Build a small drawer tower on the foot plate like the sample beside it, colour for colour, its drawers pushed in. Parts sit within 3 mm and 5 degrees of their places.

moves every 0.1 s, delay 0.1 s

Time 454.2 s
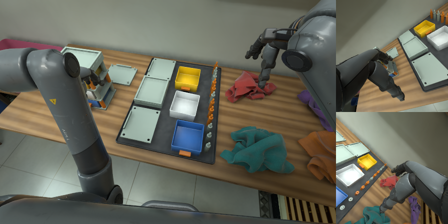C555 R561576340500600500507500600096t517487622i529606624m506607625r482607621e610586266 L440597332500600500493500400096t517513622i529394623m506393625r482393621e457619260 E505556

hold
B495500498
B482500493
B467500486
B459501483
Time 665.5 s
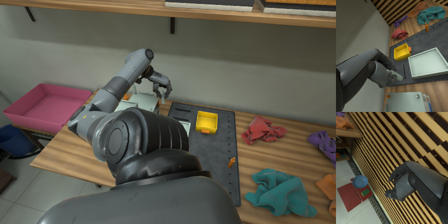C545 R605603106499600503597500524028t517524624i525569625m506568625r487541567e501586112 L490631417505600502402505483008t517465622i525441624m506441623r487458557e447585331 E580545

L483497534501493500500
L489503522501495501500
L494508511501497501500
L497506504
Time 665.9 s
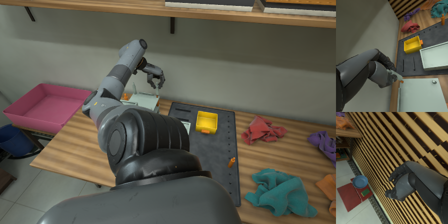C545 R605603106499600503597500524028t517524624i525569625m506568625r487541567e501586112 L484630430505600502404505474008t517465622i525441624m506441623r487458557e453582338 E580545

hold
hold
L500501500
hold
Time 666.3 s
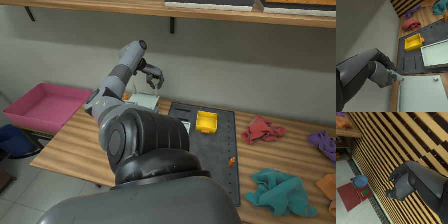C545 R605603106499600503597500524028t517524624i525569625m506568625r487541567e501586112 L483631430504600502404505474008t517465622i525441624m506441623r487458557e453582338 E580545

hold
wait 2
L500501500
L500504500
L500505500
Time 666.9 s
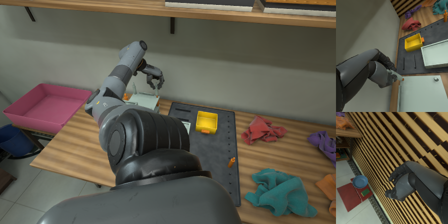C545 R605603106499600503597500524028t517524624i525569625m506568625r487541567e501586112 L484632431504600503404505474008t517465622i525441624m506441623r487458557e454582338 E580545

L499506500
L499506500
L500506500t502474488i499516493m500513494r500499500
L501505500
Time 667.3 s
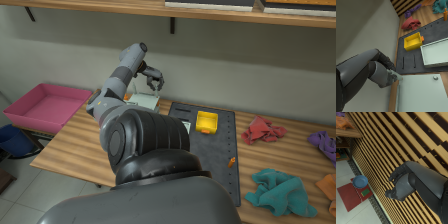C545 R605603106499600503597500524028t517524624i525569625m506568625r487541567e501586112 L483635431504600502404505474008t516465622i525441624m506441624r486458557e454583338 E580545

L500505500
L500505500
L500504500
hold
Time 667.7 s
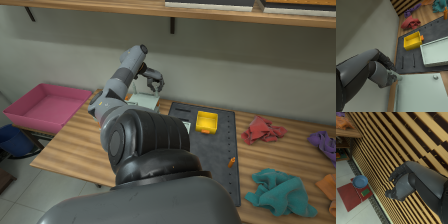C545 R605603106499600503597500524028t517524624i525569625m506568625r487541567e501586112 L484637431504600502404505474008t516465622i525441624m506441624r486457557e455583339 E580545

hold
Lt503480492i499512495m500510495
Lt501493498i500504499m500504499
L500499500t500501500i500499500m500499500
Lt500501500i500499500
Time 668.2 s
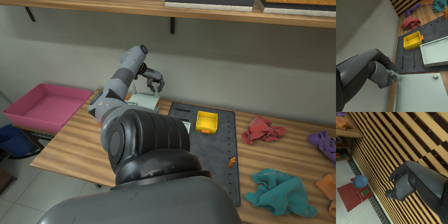C545 R605603106499600503597500524028t517524624i525569625m506568625r487541567e501586112 L484637431504600502404505474010t516467622i525440624m506440624r486457557e455583339 E580545

L500499500t500501500i500498500m500498500
L500496500t500501500i500498500m500498500
L500487500t500505500i501494500m500493500r500501501
L500478499t501513500i501487500m500486500r500501505
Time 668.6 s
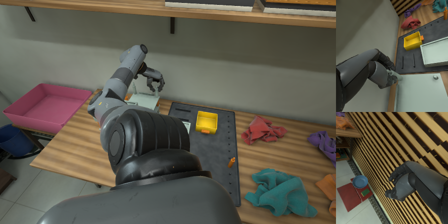C545 R605603106499600503597500524028t517524624i525569625m506568625r487541567e501586112 L483634431504600502404505474016t516469622i525437624m506437624r486457557e454583338 E580545

L502471498t501511501i501489500m500489500
L504470496500501500500r500501505
L511477489r500501505
L519487482500501500500r500501505e486502487
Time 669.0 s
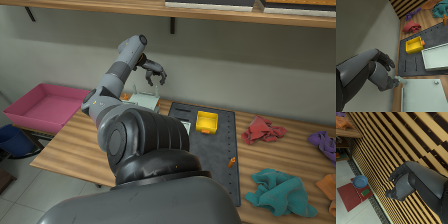C545 R605603106499600503597500524028t517524624i525569625m506568625r487541567e501586112 L486623428504600503403505475037t517480623i526426624m506426624r487459563e450581336 E580545

L526496475500502500500
L531503469499503500500
L534509466
L536512465500502500500
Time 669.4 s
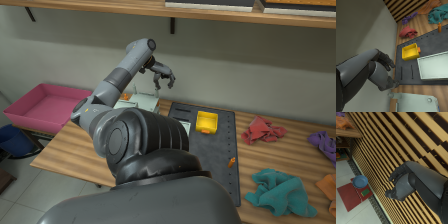C545 R605603106499600503597500524028t517524624i525569625m506568625r487541567e501586113 L499623416504600502403504477038t517480623i526426624m506426624r487459566e445585329 E580545

L537515465500503500500
L536515465499503500500
L535515466499503500500
L535516466500503500500
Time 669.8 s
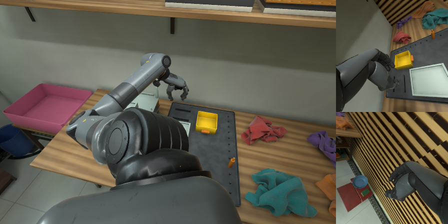C545 R605603106499600503597500524028t517524624i525569625m506568625r487541567e501586112 L515630400503600502402503481038t517480623i526426624m506426624r487459566e444591322 E580545

L536516465500503500500
L536515465499503500500
L535515466499503500500
L536515466500503501500
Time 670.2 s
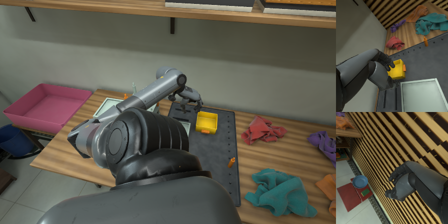C545 R605603106499600503597500524028t517524624i525569625m506568625r487541567e501586113 L531637385503600502401503486038t517480623i526426624m506426624r487459566e445595318 E580545

L536515465500503501500
L536515465500503500500
L536515465500503500500
L535515465500503500500
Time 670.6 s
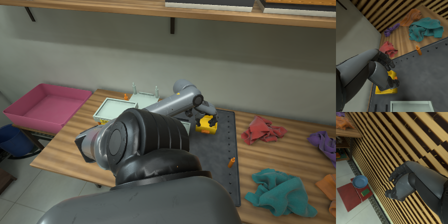C545 R605603106499600503597500524028t517524624i525569625m506568625r487541567e501586113 L546643370502600502401502490038t517480623i526426624m506426624r487459566e449600317 E580545

L535515465500503500500
L535516466500503500500
L536515466500503500500
L535515466500503500500
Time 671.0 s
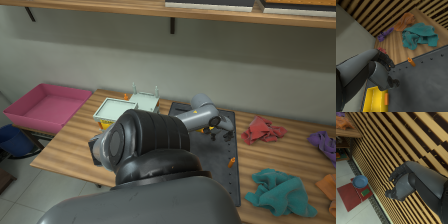C545 R605603106499600503597500524028t517524624i525569625m506568625r487541567e501586112 L562650354501600502400501495038t517480623i526426624m506426624r487459566e457606317 E580545

L531517469
L526518474500501500500
L517517484500501500500
L508514492499501500500
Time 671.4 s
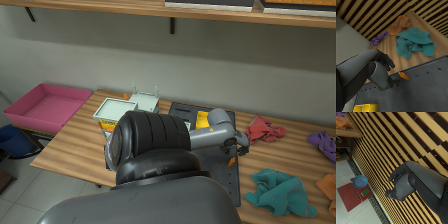C545 R605603106499600503597500524028t517524624i525569625m506568625r487541567e501586113 L573657344501600502400501497038t517480623i526426624m506426624r487459567e464612315 E580545

L503508497
L500503499
hold
hold
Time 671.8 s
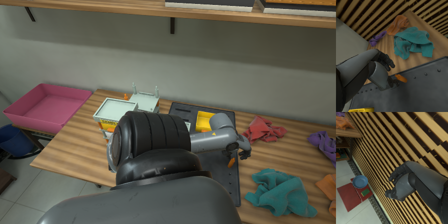C545 R605603106499600503597500524028t517524624i525569625m506568625r487541567e501586112 L574660342501600501400501497038t517480623i526426624m506426624r487459567e465613315 E580545

hold
L500511500t500495500i500504500m500505500
L499522500t500489500i499510500m500510500
L500524500t500488500i499510500m500511500
L500521500t500489500i499511500m500511500
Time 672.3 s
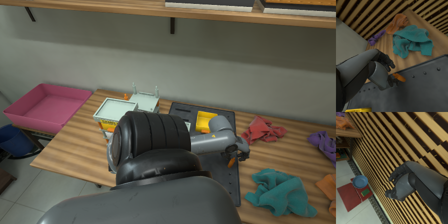C545 R605603106499600503597500524028t517524624i525569625m506568625r487541567e501586112 L574667342501600501400501498021t517472623i525434624m506434624r487459567e466613313 E580545

L500514500t500499500i500501500m500501500
L500507500t501489497i500506499m500506498r500500498
Lt503477491i499511496m500511495r500500497
Lt504468486i499517494m500516493
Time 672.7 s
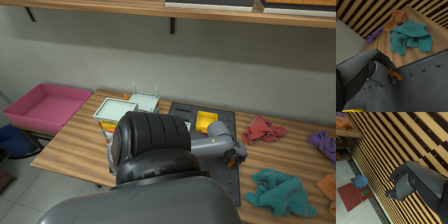C545 R605603106499600503597500524028t517524624i525569625m506568625r487541567e501586113 L574671342501600501400501497011t517466623i525438624m506439624r487459566e466614313 E580545

Lm500515493r500500497
Li499516494m500515493r500500497
L500497500
L500493500r500500497
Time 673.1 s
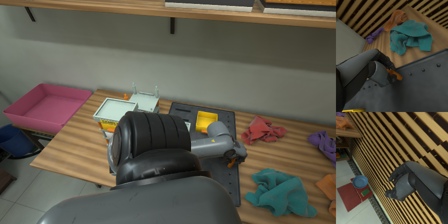C545 R605603106499600503597500524028t517524624i525569625m506568625r487541567e501586112 L574671342501600501400501498008t517464622i525439624m506440624r487459562e466614313 E580545

L499491500
L499491500
L500494500r500499497
hold
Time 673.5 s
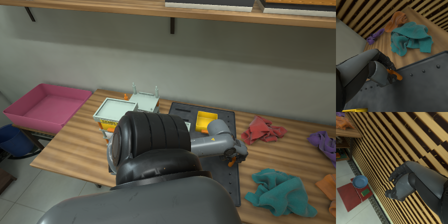C545 R605603106499600503597500524028t517524624i525569625m506568625r487541567e501586113 L574667342501600501400501498008t517464622i525439624m506440624r487459559e466613313 E580545

hold
hold
Lr500499499
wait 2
L497490502500498500500
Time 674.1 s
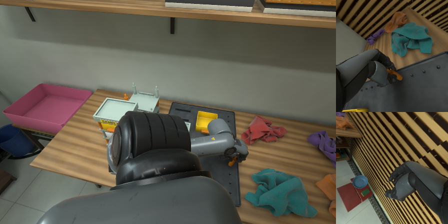C545 R605603106499600503597500524028t517524624i525569625m506568625r487541567e501586113 L574667342501600501400501498008t517464622i525439624m506440624r486458556e466613313 E580545

L493480505500495500500
L482477512500491500500
L470478519500487500500
L462481524500484500500
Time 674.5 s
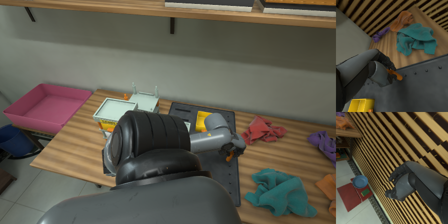C545 R605603106499600503597500524028t517524624i525569625m506568625r487541567e501586113 L566658347501600501401501484008t517464622i525439624m506440624r486457556e459611311 E580545

L458483527500483500500e476494479
L458485527500482500500e479495478
L460487526500481500500
L461487525501481500500
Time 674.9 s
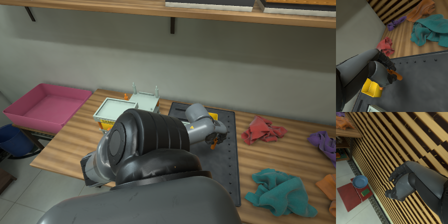C545 R605603106499600503597500524028t517524624i525569625m506568625r487541567e501586112 L548651359502600501409502458008t517464622i525439624m506440624r486457556e450608302 E580545

L462487525501482500500
L462487525500482500500
L463488524500481500500
L463488524500481500500
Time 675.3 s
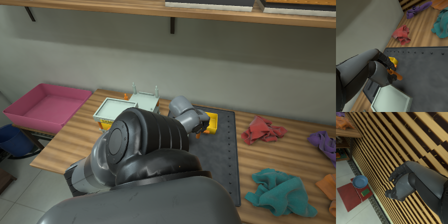C545 R605603106499600503597500524028t517524624i525569625m506568625r487541567e501586112 L532645370502600502425503434008t517464622i525439624m506440624r486457556e446606295 E580545

L463487524501481500500
L463488524501482500500
L463488524501482500500e494495497
L462487525500481500500e494494500
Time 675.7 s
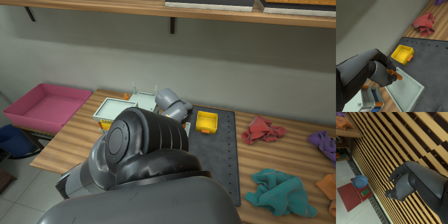C545 R605603106499600503597500524028t517524624i525569625m506568625r487541567e501586113 L513639382502600503449504414008t517464622i525439624m506440624r486457556e443605291 E580545

L462486525500481500500e497497501
L461487526501482500500
L460487526501482500500
L459485527501481500500
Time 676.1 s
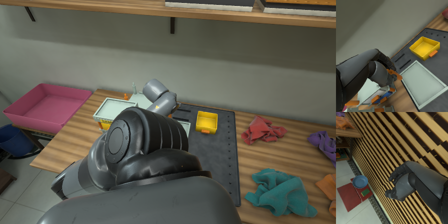C545 R605603106499600503597500524028t517524624i525569625m506568625r487541567e501586112 L498634392501600504472504404008t517464622i525439624m506440624r486457556e442604292 E580545

L459486527501482501500
L462490525500485501500
L467495522500487500500
L478502514501491500500
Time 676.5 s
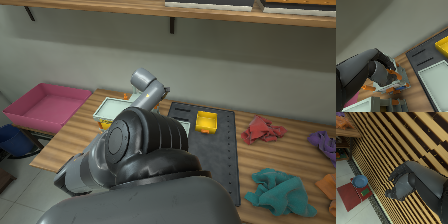C545 R605603106499600503597500524028t517524624i525569625m506568625r487541567e501586112 L481629403501600504496504400008t517464622i525439624m506440624r486457556e443603296 E580545

L489507507501495501500t503473487i499517493m500516492
L496506502
hold
L500500500500500500500
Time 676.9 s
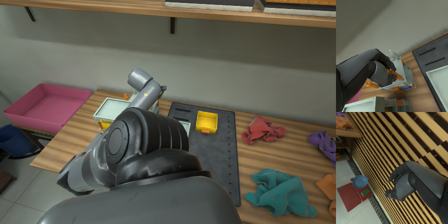C545 R605603106499600503597500524028t517524624i525569625m506568625r487541567e501586112 L478631405500600505500505400008t516464622i525440624m506440624r486457556e443604297 E580545

hold
hold
L501500500
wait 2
L500500500
L500501500
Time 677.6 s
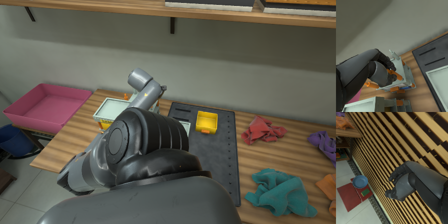C545 R605603106499600503597500524028t517524624i525569625m506568625r487541567e501586112 L478631405500600505500505400008t516464622i525440624m506440624r486457556e443604297 E580545

L500503500
L500504500
L500505500
L500506500
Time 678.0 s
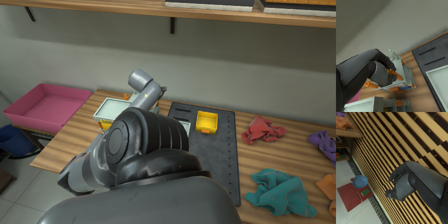C545 R605603106499600503597500524028t517524624i525569625m506568625r487541567e501586112 L478633405500600505500505400008t516464622i525440624m506440624r486457556e444604296 E580545

L500506500
L500506500
L500505500
L500505500
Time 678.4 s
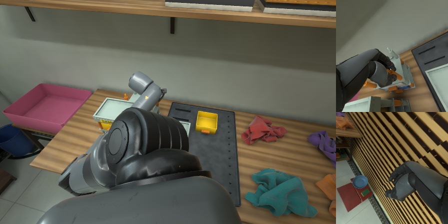C545 R605603106499600503597500524028t517524624i525569625m506568625r487541567e501586112 L478636405500600505500505400008t516464622i525440624m506440624r486457556e444605296 E580545

L500505500
L500503500
hold
Lt504473488
hold
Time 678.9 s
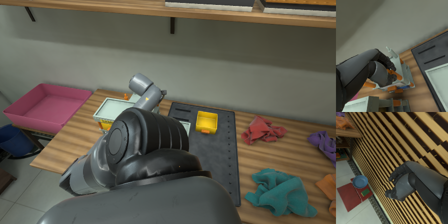C545 R605603106499600503597500524028t517524624i525569625m506568625r487541567e501586113 L478637405500600505500505400008t516464622i525440624m506440624r486457556e445605296 E580545

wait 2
Lt502486495i499509497m500509496
L500500500t500500499i500501500m500501500
L500499500t500501500i500499500m500499500
Lt500501500i500498500m500498500
L500498501t500501500i500497500m500498500
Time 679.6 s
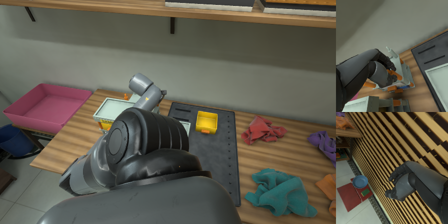C545 R605603106499600503597500524028t517524624i525569625m506568625r487541567e501586112 L478637405500600505500505400012t516467622i525438624m506439624r486457556e445605295 E580545

L500496500t500501500i500497500m500497500
L500487500t500507500i501493500m500493500r500501504
L501477500t500507501m500494500r500501505
L503474501i500497500m500496500r500500506
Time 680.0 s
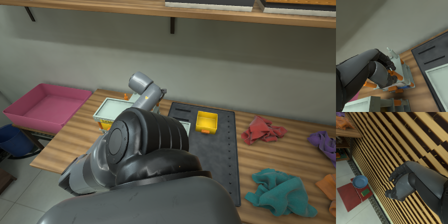C545 R605603106499600503597500524028t517524624i525569625m506568625r487541567e501586112 L478632405500600505500505400020t516470623i525433624m506434624r487458558e443604297 E580545

L506477501500501500500r500501506
L515486503r500501505
L526498506500502500500r500501504e506501515
L537510508499503500500e512504518
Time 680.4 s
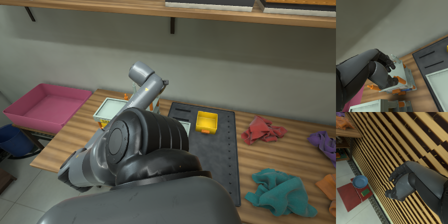C545 R605603106499600503597500524028t517524624i525569625m506568625r487541567e501586113 L483625406500600505499505400027t516475623i525432624m506431624r487459565e444603302 E580545

L544518509499503500500e518508520
L548522510500504500500
L549522510500505500500
L549522510499505500500
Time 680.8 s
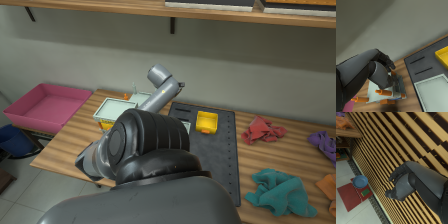C545 R605603106499600503597500524028t517524624i525569625m506568625r487541567e501586112 L502632410500600504493504400027t516475624i525432624m506431624r487459566e453607311 E580545

L549522510499504500500
L549522510500504500500
L549523510500505500500
L549523510500505500500
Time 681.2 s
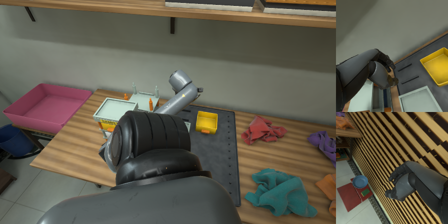C545 R605603106499600503597500524028t517524624i525569625m506568625r487541567e501586112 L524642414500600503487503401027t516475624i525432624m506431624r487459566e467610320 E580545

L548522509500504500500e532501518
L548522510500504500500
L548522510500504500500
L543523508499504500500
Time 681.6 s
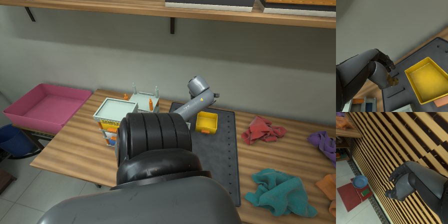C545 R605603106499600503597500524028t517524624i525569625m506568625r487541567e501586112 L545652419499600502480502402027t516475624i525432624m506431624r487459566e482611327 E580545

L536523507
L524521504500502499500
L512516502
L503510501
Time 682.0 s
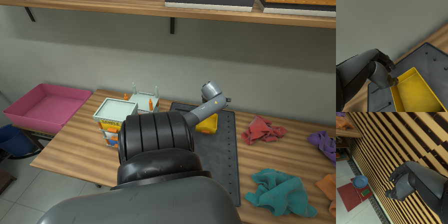C545 R605603106499600503597500524028t517524624i525569625m506568625r487541567e501586112 L559662421499600501476501403027t516475624i525432624m506431624r487459566e493610330 E580545

L500503500
hold
hold
hold
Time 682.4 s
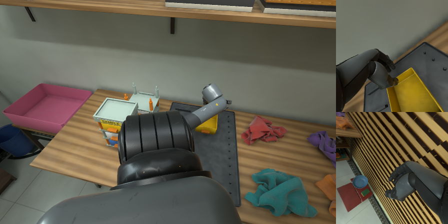C545 R605603106499600503597500524028t517524624i525569625m506568625r487541567e501586112 L560663421499600501476501403027t516475624i525432624m506431624r487459566e493610330 E580545

L500509500t501495500i500503500m500504500
L500518500
L500520499i500504500m500504500
L500517499t500496500i500504500m500504500
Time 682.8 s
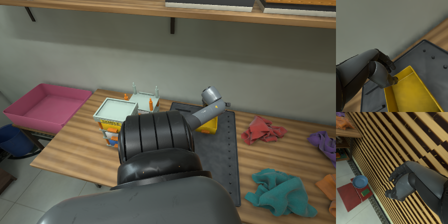C545 R605603106499600503597500524028t517524624i525569625m506568625r487541567e501586112 L560669421500600501476501403019t517470623i525435624m506435624r487459566e495611329 E580545

L499511500t500496500m500504500
L500505500t500496500i500504500m500504500
Lt500496500i500504500m500504500
L500500500t500496500m500504500
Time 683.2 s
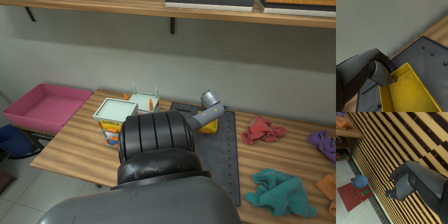C545 R605603106499600503597500524028t517524624i525569625m506568625r487541567e501586112 L560672421499600501476501403010t517466624i525439624m506440624r487459566e496611329 E580545

Lt500496500i500504500m500504500
Lt500496500i500504500m500504500
Lt500496500i500504500m500504500
Lt500496500i500504500m500505500
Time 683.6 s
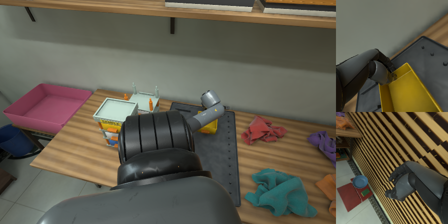C545 R605603106499600503597500524028t517524624i525569625m506568625r487541567e501586112 L560672421500600501476501403001t517462624i524443624m506444625r487459566e496611329 E580545

Lt500501500i500504500m500499500
Lt500498500i500501500m500501500
Lt501486495i500505498m500506497r500500499
Lt503472488i499511495m500512494r500500497
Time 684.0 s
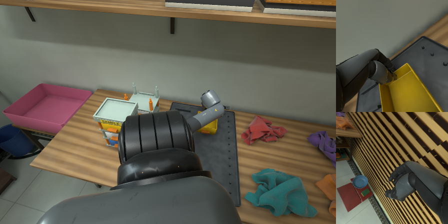C545 R605603106499600503597500524028t517524624i525569625m506568625r487541567e501586113 L560672421500600501476501403000t517460624i524445625m506445625r487459566e496611329 E580545

Lt505465482i499516493m500516491
Lt505467483r500500497
Li499517492m500516491r500500497
hold
Lr500500497
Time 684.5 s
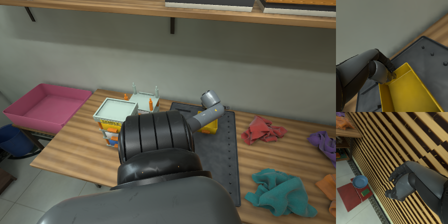C545 R605603106499600503597500524028t517524624i525569625m506568625r487541567e501586112 L560672421500600501476501403000t516459623i524445624m506446624r487459562e496611329 E580545

hold
Lt506468483r500500497
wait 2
L500489500r500499498
L500476500
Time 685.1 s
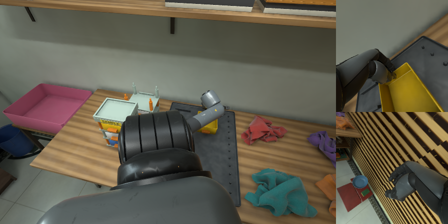C545 R605603106499600503597500524028t517524624i525569625m506568625r487541567e501586112 L559672421500600501476501403000t516459623i524446624m506446624r487459558e495611329 E580545

L500462500
L500454500
L499449500500501500500e490492510
L497448500e490491511
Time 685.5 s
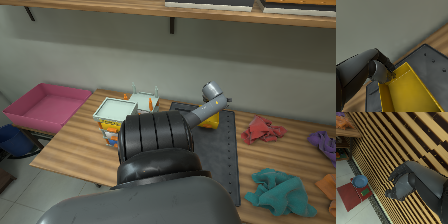C545 R605603106499600503597500524028t517524624i525569625m506568625r487541567e501586112 L560655421500600502476502403000t516459623i524446624m506446624r487458557e491609331 E580545

L494451501e492491511
L489455502
L482460503
L476463504499501501500
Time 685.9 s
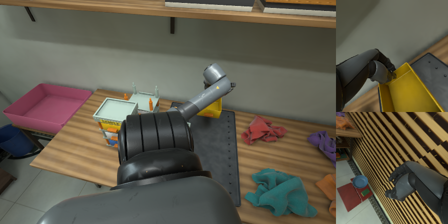C545 R605603106499600503597500524028t517524624i525569625m506568625r487541567e501586112 L556634422500600502476502403000t516459623i524446624m506446624r487458557e486606335 E580545

L470470505
L465475506
L459481507
L454484508
